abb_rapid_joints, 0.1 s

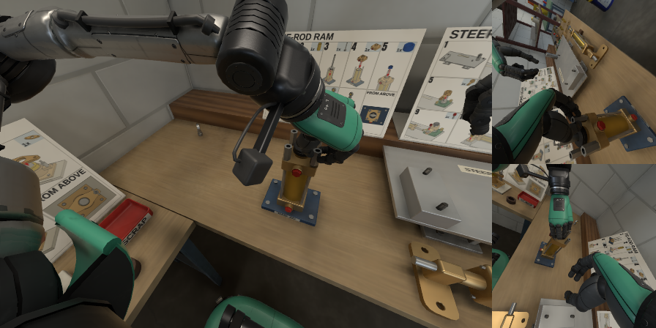R joints 110 66 -69 108 119 -83 -21, 442 -182 1121, 1 0 -100, 34 94 1, 26, tips 14 26 124, 24 67 125, 6 67 125, -10 40 66, -21 39 59. L joints 134 49 -101 134 87 -53 0, 411 23 1045, 49 13 -86, -14 99 7, 5, tips 16 -38 123, 24 -59 125, 5 -57 125, -9 -41 57, -21 -41 52. Torso joints 206. Base. Head 24 36. Camera 154 37 1256, 63 33 -71, 40 -91 -7
T_ROB_R: MoveAbsJ [110.3,65.8,-68.8,108.0,118.6,-82.6,-21.5], vmax, fine, tool0;
T_ROB_R: g_MoveTo 25.8;
T_ROB_R: Set_thumb [14.5,26.5,124.0];
T_ROB_R: Set_index [23.7,67.1,125.2];
T_ROB_R: Set_middle [6.2,67.5,124.9];
T_ROB_R: Set_ring [-9.9,40.2,65.9];
T_ROB_R: Set_little [-21.1,38.7,59.3];
T_ROB_L: MoveAbsJ [134.4,48.8,-101.0,133.5,86.8,-53.0,-0.3], vmax, fine, tool0;
T_ROB_L: g_MoveTo 4.9;
T_ROB_L: Set_thumb [16.5,-38.0,123.2];
T_ROB_L: Set_index [24.4,-58.5,124.6];
T_ROB_L: Set_middle [5.0,-57.3,125.0];
T_ROB_L: Set_ring [-9.5,-41.2,57.2];
T_ROB_L: Set_little [-21.5,-40.9,52.1];
Set_torso [205.6];
Set_base [0.0,0.0,0.0];
Set_head [24.1,36.1];

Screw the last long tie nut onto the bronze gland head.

T_ROB_R: MoveAbsJ [110.3,66.0,-68.8,108.0,118.7,-82.6,-21.6], vmax, fine, tool0;
T_ROB_R: Set_thumb [14.6,26.4,124.0];
T_ROB_R: Set_ring [-10.3,39.5,65.4];
T_ROB_R: Set_little [-20.7,38.6,59.2];
T_ROB_L: MoveAbsJ [128.3,53.4,-97.4,130.2,101.0,-48.9,-29.9], vmax, fine, tool0;
T_ROB_L: g_MoveTo 0.0;
T_ROB_L: Set_thumb [17.8,-58.6,114.4];
T_ROB_L: Set_index [21.9,-48.0,120.7];
T_ROB_L: Set_middle [5.1,-47.0,119.4];
T_ROB_L: Set_ring [-10.5,-42.1,56.4];
T_ROB_L: Set_little [-21.3,-41.4,51.7];
Set_base [-0.1,0.0,0.0];
